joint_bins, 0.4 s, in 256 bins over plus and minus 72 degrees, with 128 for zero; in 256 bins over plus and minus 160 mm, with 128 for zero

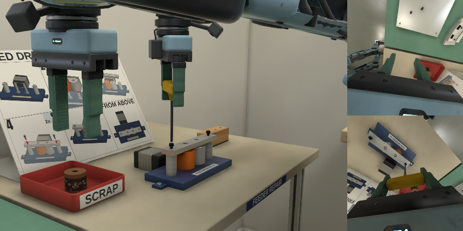R joints 124 -3 -90 74 100 -92 -151, 480 87 177, 0 0 -100, -74 68 0, 79. L joints 134 72 -101 112 -81 96 -54, 434 390 181, 1 0 -100, 100 -6 1, 50. Torso joints 435. Base. Camera 55 748 289, 53 -83 -19, -84 -54 0

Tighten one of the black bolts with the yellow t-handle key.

127 128 128 128 127 129 128 161 128 128 128 128 128 128 128 117 128 128 128 128
